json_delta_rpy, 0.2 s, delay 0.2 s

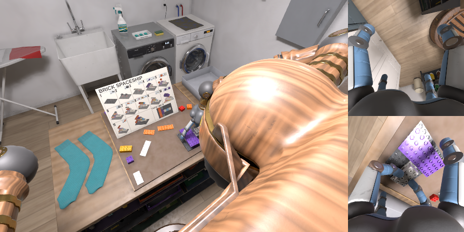R 332 -581 931, 0 0 -100, 94 -35 0, 24, tips 0 -21 164, 115 0 177, 0 23 164, -116 0 177. L 554 476 1067, 0 0 -100, 0 -100 0, 195, tips 0 110 179, 110 0 179, 0 -110 179, -110 0 179. Base. Head -50 48. Camera 86 -63 1669, 43 -50 -75, -76 -65 0

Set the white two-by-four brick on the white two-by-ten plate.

{"right": {"position": {"x": 0.0, "y": 0.6, "z": -2.7}, "grip": 0.05}}
